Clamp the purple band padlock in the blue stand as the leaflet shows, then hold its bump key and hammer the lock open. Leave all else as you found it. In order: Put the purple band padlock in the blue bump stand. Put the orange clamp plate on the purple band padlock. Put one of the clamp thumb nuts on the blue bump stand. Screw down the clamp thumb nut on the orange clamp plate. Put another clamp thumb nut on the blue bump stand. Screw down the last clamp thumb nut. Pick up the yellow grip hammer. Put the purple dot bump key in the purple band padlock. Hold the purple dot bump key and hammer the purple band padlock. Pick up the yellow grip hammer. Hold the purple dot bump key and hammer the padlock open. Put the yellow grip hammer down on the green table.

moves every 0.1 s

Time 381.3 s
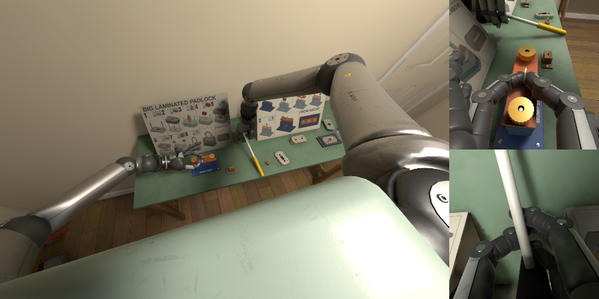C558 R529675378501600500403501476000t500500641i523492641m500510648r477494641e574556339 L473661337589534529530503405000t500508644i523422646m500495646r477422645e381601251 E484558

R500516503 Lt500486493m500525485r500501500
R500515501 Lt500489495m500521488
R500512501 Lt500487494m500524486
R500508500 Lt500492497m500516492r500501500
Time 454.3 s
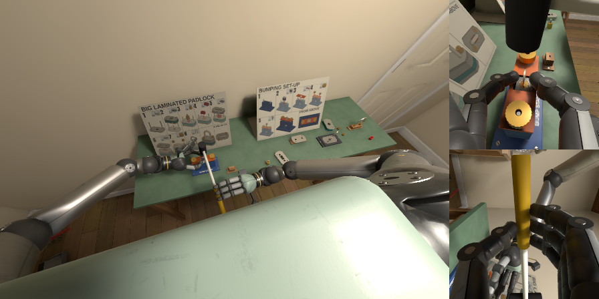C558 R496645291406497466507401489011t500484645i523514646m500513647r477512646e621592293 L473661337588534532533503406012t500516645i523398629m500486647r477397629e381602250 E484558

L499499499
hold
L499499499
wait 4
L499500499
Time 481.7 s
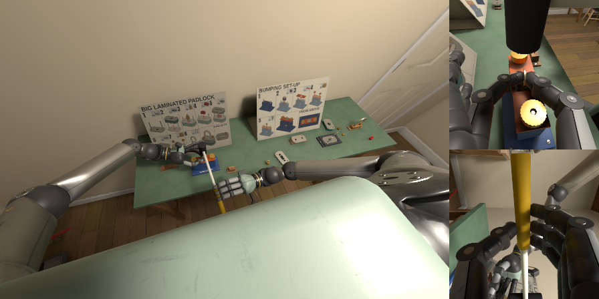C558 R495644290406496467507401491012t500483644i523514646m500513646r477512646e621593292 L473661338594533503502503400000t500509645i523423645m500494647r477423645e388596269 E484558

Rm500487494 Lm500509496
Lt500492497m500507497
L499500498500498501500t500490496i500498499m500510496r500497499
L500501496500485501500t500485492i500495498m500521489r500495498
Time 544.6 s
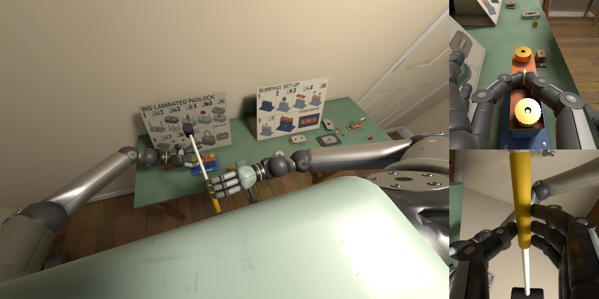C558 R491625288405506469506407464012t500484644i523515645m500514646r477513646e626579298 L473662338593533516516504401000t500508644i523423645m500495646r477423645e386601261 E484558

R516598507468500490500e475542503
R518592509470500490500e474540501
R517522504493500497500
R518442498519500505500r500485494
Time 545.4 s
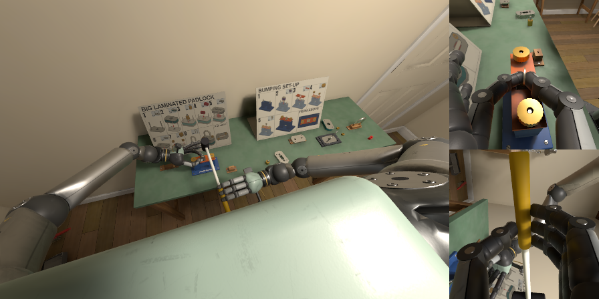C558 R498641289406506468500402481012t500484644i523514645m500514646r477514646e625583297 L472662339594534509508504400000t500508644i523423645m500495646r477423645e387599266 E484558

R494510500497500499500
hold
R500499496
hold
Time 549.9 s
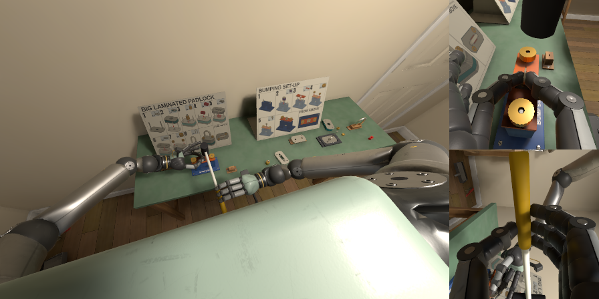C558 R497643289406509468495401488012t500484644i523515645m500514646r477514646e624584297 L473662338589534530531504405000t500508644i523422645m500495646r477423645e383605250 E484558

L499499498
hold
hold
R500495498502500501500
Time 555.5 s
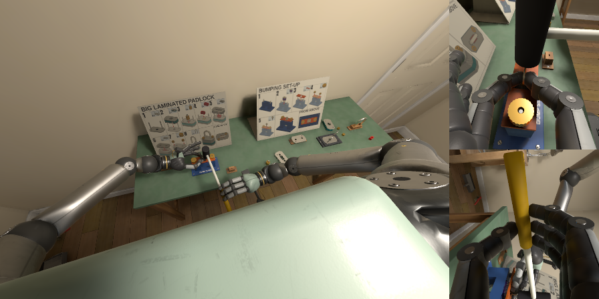C558 R503647292407510463493401490012t500484644i523515646m500514646r477513646e624583297 L473661337589534530531504405000t500507644i523422645m500495647r477423645e383604249 E484558

R502456493514500504500i500489496r500490496
R478520491494500498500
R477531496490500497500e478531514
R488514498495500499500
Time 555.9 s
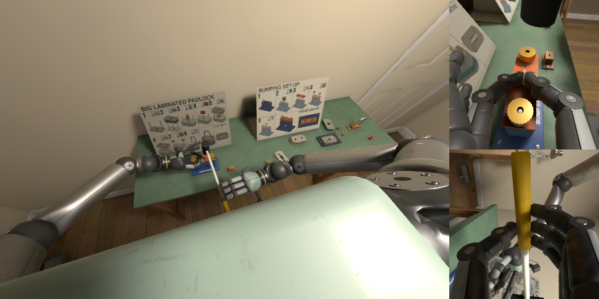C558 R499643290407511464494401486012t500484644i523515646m500514646r477513646e624582298 L473661338589534530531504405000t500507644i523422645m500495647r477423645e383605250 E484558

hold
hold
hold
hold
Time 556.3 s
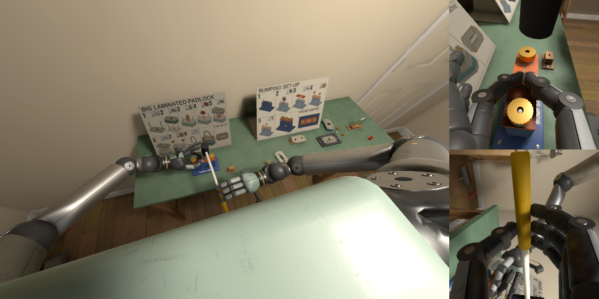C558 R498643289407511464494401486012t500484644i523515646m500514646r477513646e624583298 L472662337589534530531504405000t500507644i523422645m500494647r477423645e383605250 E484558

R498476499508500502500
R493448498517500505500
R478421498526500509500
R467417497528500510500
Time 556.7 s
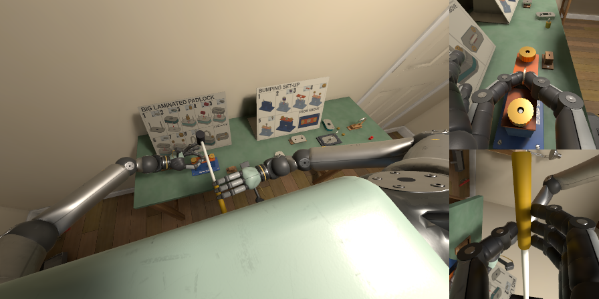C558 R494623290406512467501406465012t500484644i523515646m500514646r477513646e628574297 L472662337589534530531504405000t500507644i523422645m500494647r477423645e383605250 E484558

R478476495509500503500
R496546494485500496500e486525507
R513588500471500491500e482535505
R522600507468500489500e478539503
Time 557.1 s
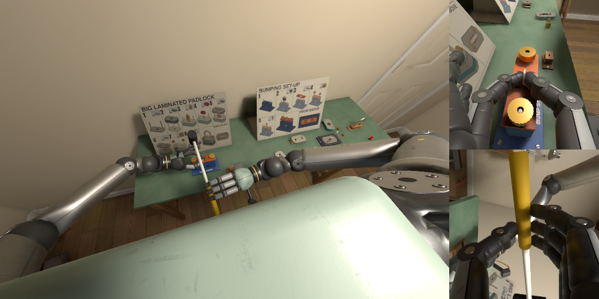C558 R491633289407511465497403475012t500484644i523515646m500514646r477514646e623582300 L473661337589534530531504405000t500507644i523422645m500494647r477423645e383605250 E484558

R525594510470500489500e477537502
R526523506493500497500e502499497
R526440500520500506500i500493497r500485494e535450487
R521415496527501508500e540437482
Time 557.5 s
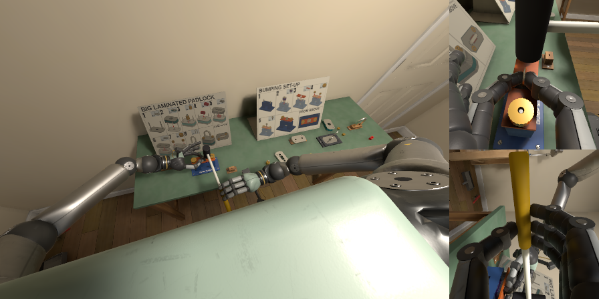C558 R502644291407511464494401487012t500484644i523515646m500514646r477513646e625580297 L473661337589534530531504405000t500507644i523422645m500495647r477423645e383604249 E484558

R497471492509500503500i500488496r500491497
R477528492491500497500
R479533496489500497500
R492511499
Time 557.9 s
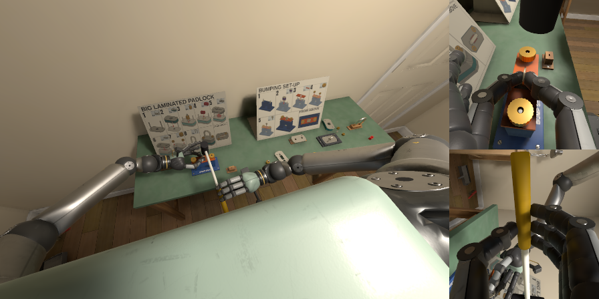C558 R498643289407511464494401486012t500484644i523515646m500514646r477513646e624582298 L473661337589534530531504405000t500507644i523422645m500495647r477423645e383604250 E484558

hold
hold
hold
R499496499502500500500
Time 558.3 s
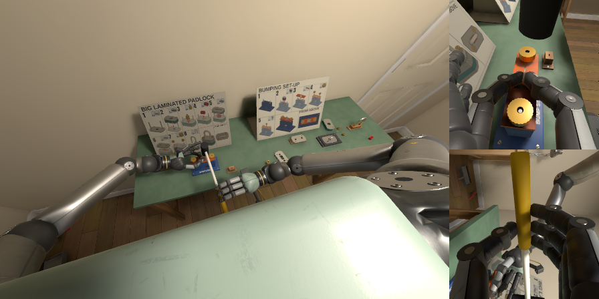C558 R498643289407511464493401487012t500484644i523515646m500514646r477513646e623582298 L472661337589534530531504405000t500507644i523422645m500494647r477423645e382604250 E484558

R500476499509500502500
R498451498516500505500
R483428497523499508500
R469425496525499508500
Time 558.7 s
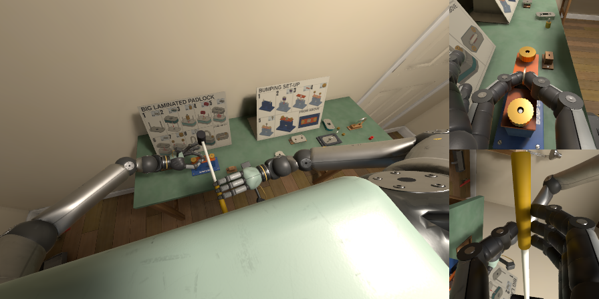C558 R495624289407512467500406466012t500484644i523515646m500514646r477513646e628574297 L472661337589534530531504405000t500507644i523422645m500494647r477423645e382604250 E484558

R478483494507500502500
R496549494484500496500e484527508
R512588502472501491500i500491497r500487495e480535506
R520597510469501490500
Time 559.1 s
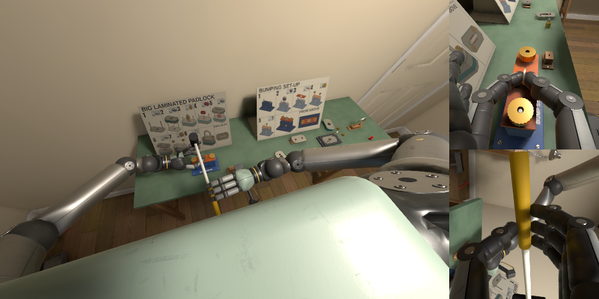C558 R492635289407512465496403477012t500484644i523515646m500514646r477514646e623582300 L473661337589534530531504405000t500507644i523422645m500494647r477423645e383605250 E484558

R524596511469500489500
R525531506490500496500i500489496r500490496 Lt500480489m500534477
R526448500517500504500i500495498r500482493
R525413495527500507500
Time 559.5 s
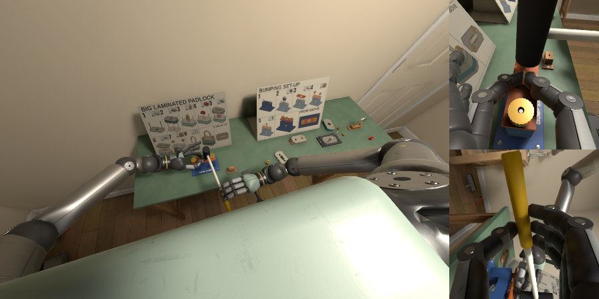C558 R503648291408511463491401491012t500484644i523515646m500514646r477513646e624583297 L473661337589534530531504405000t500507644i523422645m500495647r477423645e383604249 E484558

R502455492514500504500i500489496r500490496
R478516492495500499500
R477529496490500498500e479530514
R489511499
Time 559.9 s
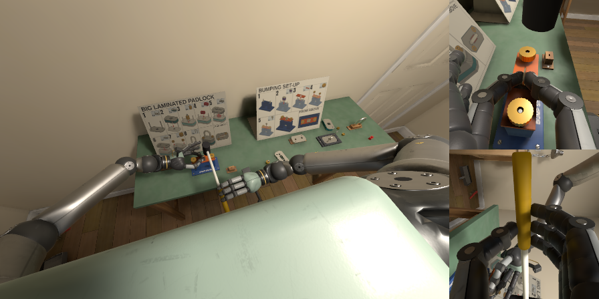C558 R499643289407512464493401486012t500484644i523515646m500514646r477513646e624582298 L473661338589534530531504405000t500507644i523422645m500495647r477423645e383605250 E484558

R498501498
hold
hold
R500499500501500500500
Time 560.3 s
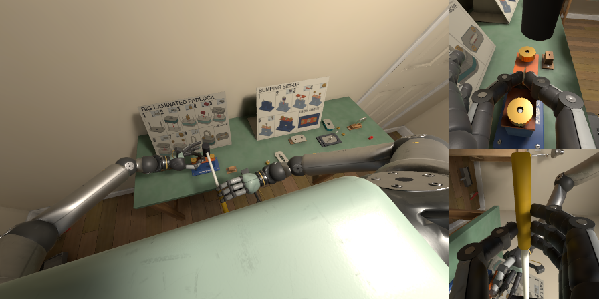C558 R499643289407512464493401487012t500484644i523515646m500514646r477513646e624582298 L472662337589534530531504405000t500507644i523422645m500494647r477423645e383605250 E484558

hold
R500498500
hold
hold
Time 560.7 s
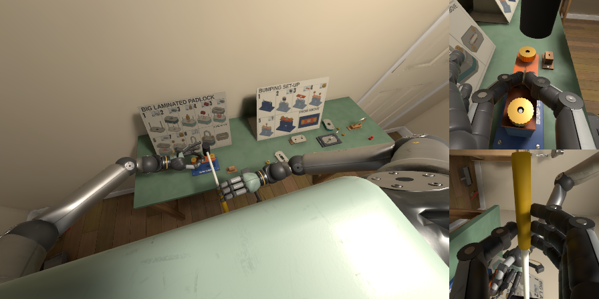C558 R499643289407512464492401487012t500484644i523515646m500514646r477513646e624582298 L473662337589534530531504405000t500507644i523422645m500495647r477423645e383605250 E484558

hold
R498476498509499504500
R494450497518498508500
R478425498526499509500
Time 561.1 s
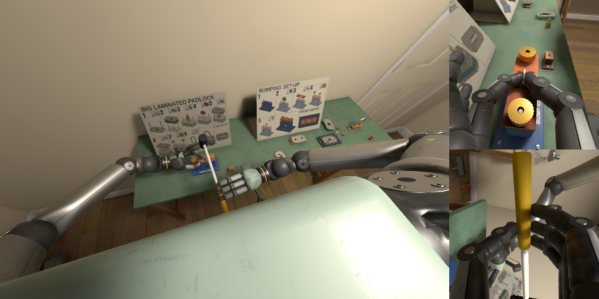C558 R497629289407512465500405470012t500484644i523515646m500514646r477513646e627577297 L472662337589534530531504405000t500507644i523422645m500495647r477423645e383605250 E484558

R466420497527499509500
R477478494507499503500
R496550494484500495500
R513588500472501491500e481535505
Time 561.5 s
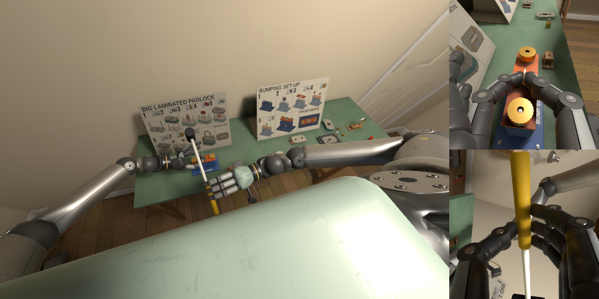C558 R490629288407511464500405470012t500484644i523515646m500514646r477514646e625579300 L473662337589534530531504405000t500507644i523422645m500495647r477423645e383605250 E484558

R522596508469501490500
R525593511470500490500
R526529506491500496500
R528450501516500504500i500492497r500485494
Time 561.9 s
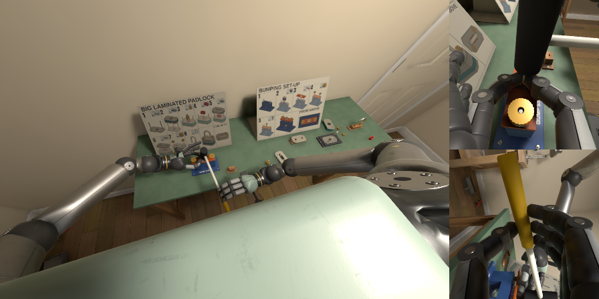C558 R501651291408510462492400494012t500484644i523513645m500514646r477515647e619589299 L473661337589534530531504405000t500507644i523422645m500495647r477423645e383604249 E484558

R525412497528500508500i500494498r500483494
R502457492514500505500i500488495r500491496
R477522491493500498500
R475533495489500497500
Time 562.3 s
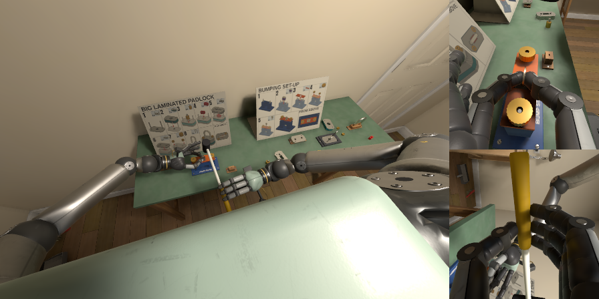C558 R499642290408510463495401484012t500484644i523515646m500514646r477513646e626579298 L472661338589534530531504405000t500507644i523422645m500494647r477423645e382605250 E484558

R489513499
R499502498
hold
R500499498
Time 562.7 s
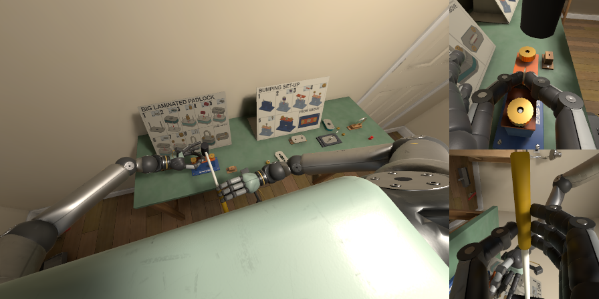C558 R499643289408510463495401486012t500484644i523515646m500514646r477513646e623583298 L472661337589534530531504405000t500507644i523422645m500494647r477423645e383605250 E484558

hold
hold
R498499499
hold
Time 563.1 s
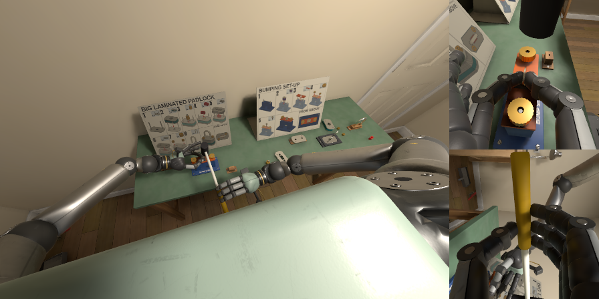C558 R498643289408511463494401486012t500484644i523515646m500514646r477513646e624583298 L473661337589534530531504405000t500507644i523422645m500495647r477423645e383604250 E484558

hold
hold
R499475498508501501500e508483500 L499500500500506500500
R495448497517501504500 L499500501500512500500
R479421499526501507500 L499499501500510500500
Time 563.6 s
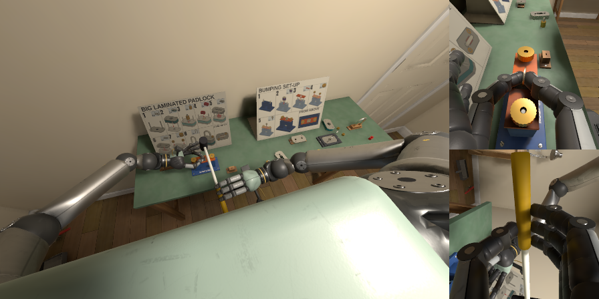C558 R497633289407513465497403474012t500484644i523515646m500514646r477513646e627576298 L473662338591534523523504403000t500507644i523422645m500495647r477423645e384603255 E484558

R467417498527500509500
R477473494509500503500
R496547493485500495500
R513589500471500491500e481536505
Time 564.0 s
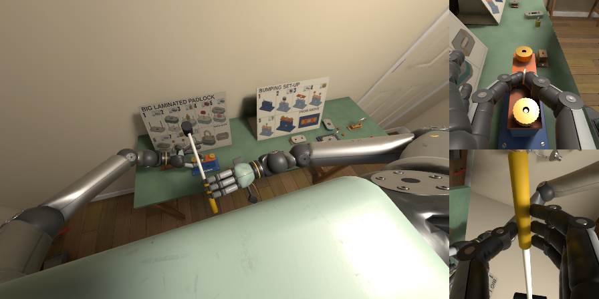C558 R489623288407514467499407464012t500484644i523514645m500514646r477514646e626577300 L473661338592534519519504402000t500507644i523422645m500495647r477423645e385602258 E484558

R522600508468500490500e477538505
R525593511470500490500e477536503
R526523505492500497500e504498496
R526440500520501505500i500493498r500485495e536449486
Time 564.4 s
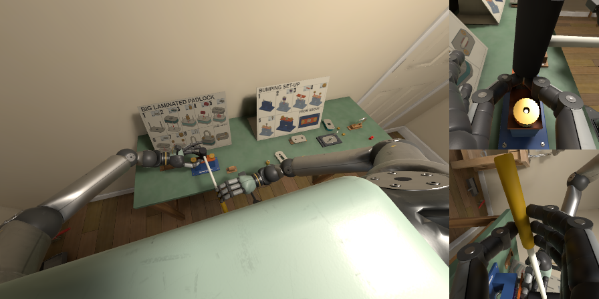C558 R499653291408511462490401497012t500484644i523512645m500514646r477516647e620587299 L473661337592534519519503402000t500508644i523422645m500495647r477423645e384602257 E484558

R521417496527501508500
R497472492509500503500i500487495r500491497
R477528493491500497500
R479533496489500497500i500489496r500489496
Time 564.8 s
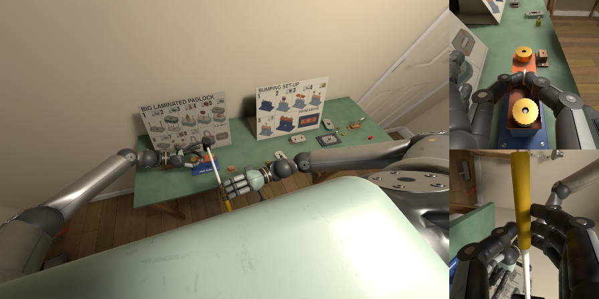C558 R500640290407513465493402483012t500484644i523515646m500514646r477514646e625579298 L472661338592534520519504402000t500508644i523422645m500495647r477423645e384602258 E484558

R492511499
hold
hold
hold
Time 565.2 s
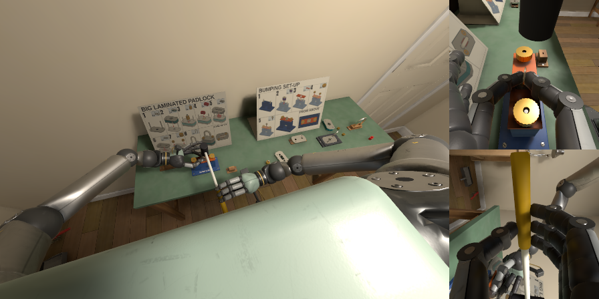C558 R498643289407512464492401487012t500484644i523515646m500514646r477513646e624582298 L472661338592534519519504402000t500508644i523422645m500495647r477423645e384602257 E484558

L500500499500502500500
L500500501500512500500
L500500502500520500500
L500500502500515500500
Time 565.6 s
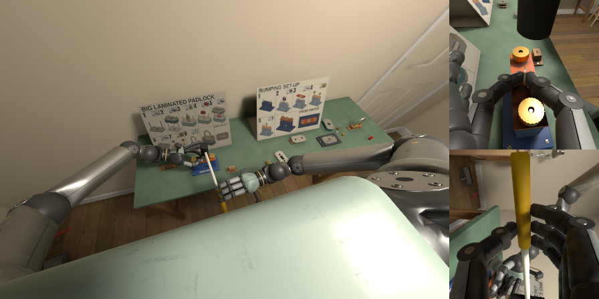C558 R498643289407512464492401486012t500484644i523515646m500514646r477513646e624582299 L473661338594534505504504400000t500508645i523422645m500495647r477423645e389598268 E484558

hold
L500499499500501501500
hold
L499500499500501500500
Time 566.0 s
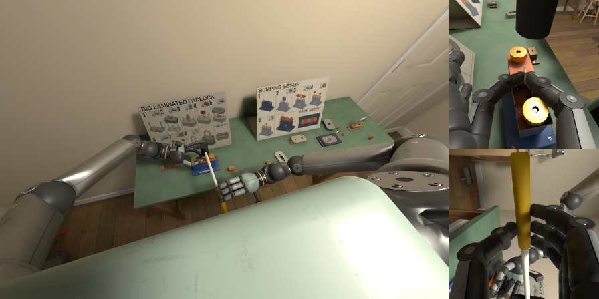C558 R498643289407512464492401486012t500484644i523515646m500514646r477513646e624582299 L473661338594534500499504400000t500509645i523422645m500495646r477423645e390596272 E484558

hold
hold
L500500497500490500500
L500500495500480500500
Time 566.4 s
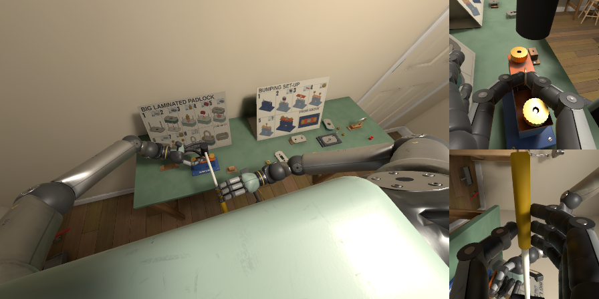C558 R498643289407512464492401487012t500484644i523515646m500514646r477513646e624582298 L472661338594534505504503400000t500509645i523422645m500496646r477423645e388598268 E484558

L500500494500476500500
L500500494500477500500e488517451
L500500496500485500500
hold
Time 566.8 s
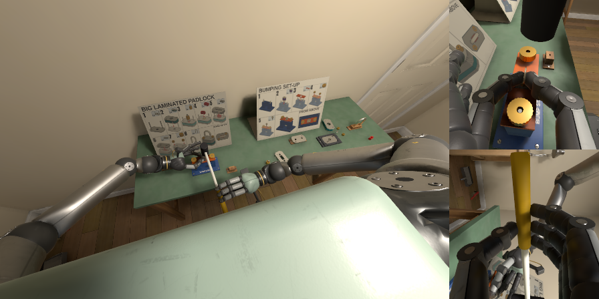C558 R498643289407512464492401486012t500484644i523515646m500514646r477513646e624582299 L473661338588535532533504406000t500508645i523422645m500495647r477423645e383605249 E484558

hold
hold
L499498498
L499495498
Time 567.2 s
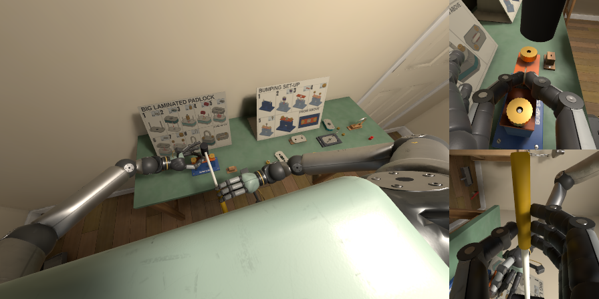C558 R498643289407512464492401486012t500484644i523515646m500514646r477513646e624582298 L473661337588535533534504406000t500508645i523422645m500495647r477423645e383605248 E484558

L500494498
L500492499
hold
hold
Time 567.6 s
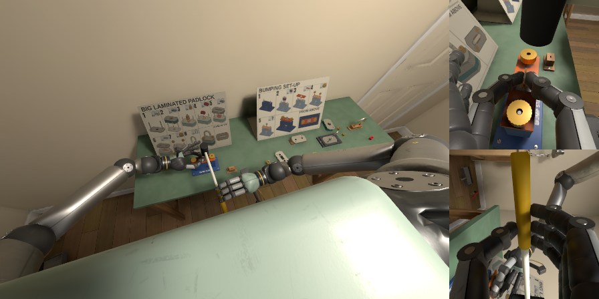C558 R498643289407512464492401486012t500484644i523515646m500514646r477513646e624582298 L473660337588535533534503406000t500508645i523422645m500495647r477423645e382605247 E484558

hold
hold
L500502499
L499504498
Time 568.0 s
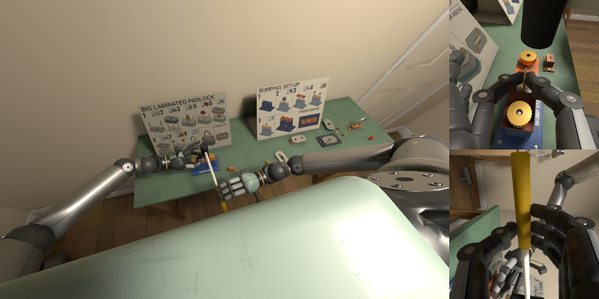C558 R498643289407512464492401486012t500484644i523515646m500514646r477513646e624582298 L473660337588534533534504406000t500508645i523422645m500495647r477423645e382605247 E484558

L499507498
L499509498
L499509498
L500508498
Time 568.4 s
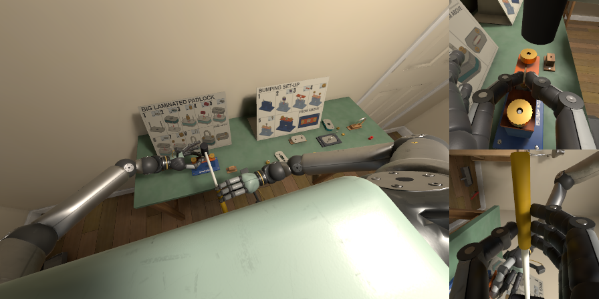C558 R498643289407512464492401486012t500484644i523515646m500514646r477513646e624582299 L472661338588534533534504406000t500508645i523422645m500495647r477423645e383606248 E484558

L500507498
L499504498
L499502498
L499500498
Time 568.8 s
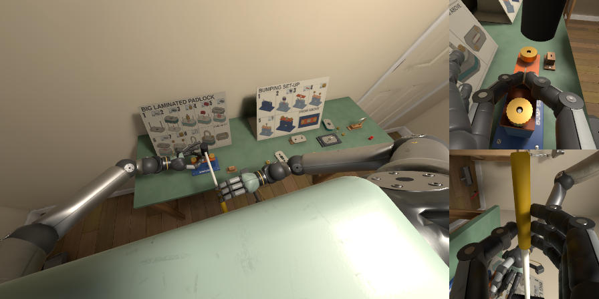C558 R498643289407512464492401486012t500484644i523515646m500514646r477513646e624582299 L473661338588534533534504406000t500508645i523422645m500495647r477423645e383606248 E484558

L499499498
hold
hold
R499476497509500502500 L499500499500506500500
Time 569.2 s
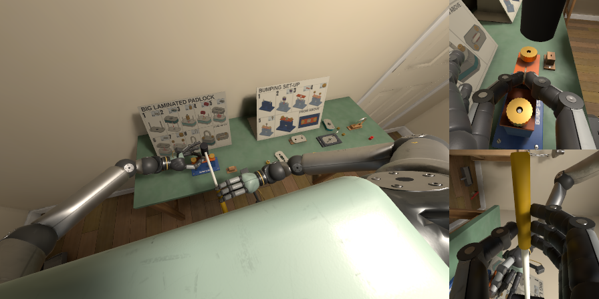C558 R498642289407513464492401485012t500484644i523515646m500514646r477513646e624582298 L473661337588534532533504406000t500508645i523422645m500495647r477423645e383605247 E484558

R496449497518500504500 L499500500500512500500
R482424499526500508500r500491496 L499500500500509500500
R470420499527500509500
R479476494508500503500e493503509
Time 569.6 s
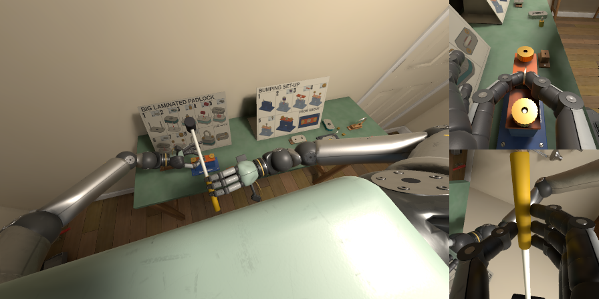C558 R490613289406514469502412453012t500485644i523515646m500514646r477514646e628572297 L472661338591534523523504403000t500508645i523422645m500495647r477423645e384603254 E484558

R496546492485500495500e485524509
R511588500472500491500e481536506
R520601508467500490500e477541505
R524595511469500490500e476538504
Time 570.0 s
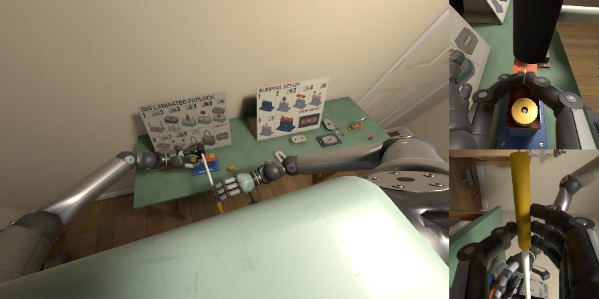C558 R495650290408513463489401494012t500484644i523515646m500514646r477514646e621585300 L472661338591534523523504403000t500508645i523422645m500495647r477423645e384603254 E484558

R524522506493500497500
R525445500518501505500i500493497r500485495
R520415495527501508500
R499467492511500503500i500488495r500491497
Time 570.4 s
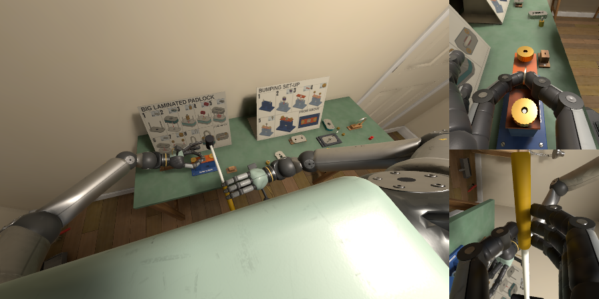C558 R504633291407514467494403475012t500485644i523515646m500514646r477514646e629573295 L472661338591534523523504403000t500508645i523422645m500495647r477423645e384603255 E484558

R479524493493500497500
R479533496489500497500
R491513498
hold
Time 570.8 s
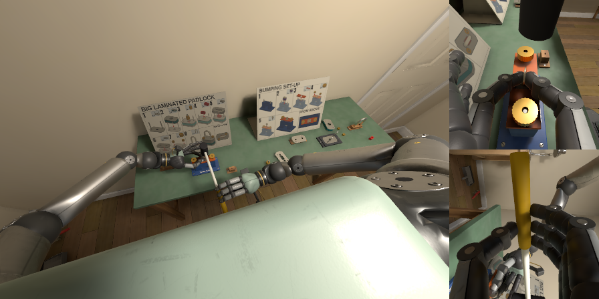C558 R498643289407514465491401486012t500484644i523515645m500514646r477514646e625582298 L473661337591534523523503403000t500508645i523422645m500495647r477423645e384603254 E484558

hold
R500499499
hold
L500500500500506500500
